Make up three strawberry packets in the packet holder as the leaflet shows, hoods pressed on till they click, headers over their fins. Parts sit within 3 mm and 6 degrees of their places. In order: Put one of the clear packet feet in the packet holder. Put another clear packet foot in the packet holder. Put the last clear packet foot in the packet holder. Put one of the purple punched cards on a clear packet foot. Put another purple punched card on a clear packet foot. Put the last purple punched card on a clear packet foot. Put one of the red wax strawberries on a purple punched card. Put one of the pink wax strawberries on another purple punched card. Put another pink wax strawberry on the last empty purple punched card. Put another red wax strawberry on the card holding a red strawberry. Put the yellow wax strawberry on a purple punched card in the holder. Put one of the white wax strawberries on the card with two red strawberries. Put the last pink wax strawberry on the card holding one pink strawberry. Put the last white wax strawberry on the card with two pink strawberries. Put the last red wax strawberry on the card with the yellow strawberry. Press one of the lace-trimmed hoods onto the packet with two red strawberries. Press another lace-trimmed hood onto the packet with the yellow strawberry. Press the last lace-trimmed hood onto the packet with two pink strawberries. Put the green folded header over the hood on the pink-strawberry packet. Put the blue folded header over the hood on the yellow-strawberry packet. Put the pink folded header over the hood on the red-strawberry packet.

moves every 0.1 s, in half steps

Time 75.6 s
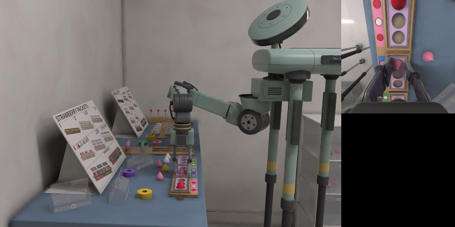C509 R510597544500600500400500508033e513535634

R500472500
R500448500
R498434502500500500511
R489440515
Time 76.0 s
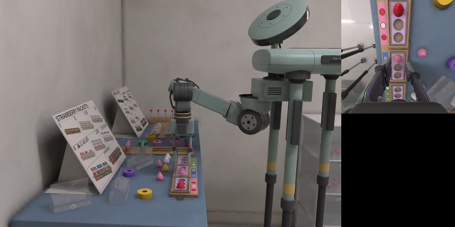C509 R510585544500600500400500507035e514532634

R480456531e521486524
R466482554e529500543
R453502573
R447514582
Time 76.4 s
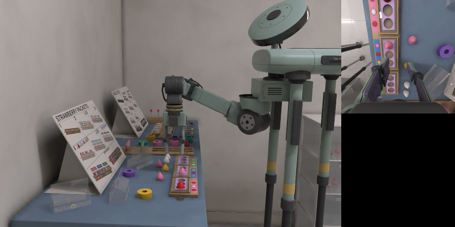C509 R503582555500600500400500508044e520532643

R445516582
R447518580e536524550
R452520577e535520544
R463522558
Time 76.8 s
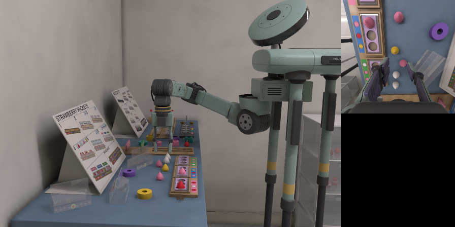C509 R491586574501600500400501508044e527539654

R472526542
R484526524
R494518509
R498510502500500502500
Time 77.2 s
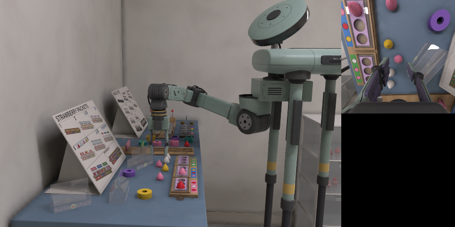C509 R487591578500600500400500508044e529543658

hold
hold
hold
R500512500
R500526500
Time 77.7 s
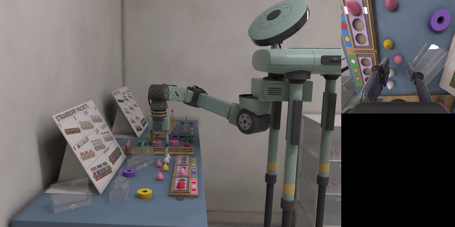C509 R488591578500600500400500508044e529544658

R500536500
R502540500e501514504
R500532500
R500518500
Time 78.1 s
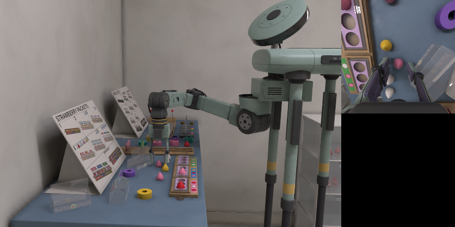C509 R488600579500600500400500508044e529547658

R500508500
hold
hold
R500500500500500500475
hold
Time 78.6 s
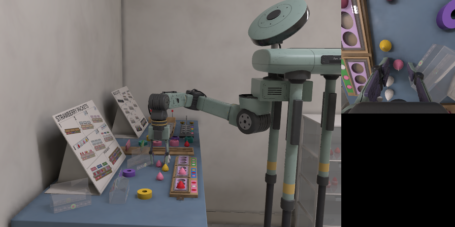C509 R488601579500600500400500508044e529547659

hold
hold
hold
hold
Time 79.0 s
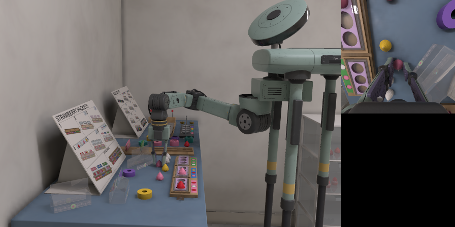C509 R488601579500600500400500508023e529547659

hold
R500500500500500500495
hold
hold
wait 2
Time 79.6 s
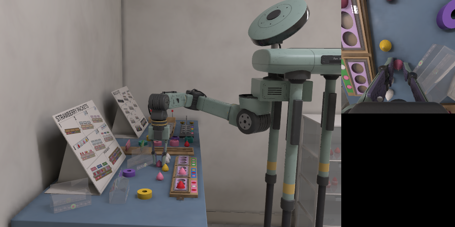C509 R488601579500600500400500508022e529547659

R500484500
R502468500
R509448504
R519436513e518466507
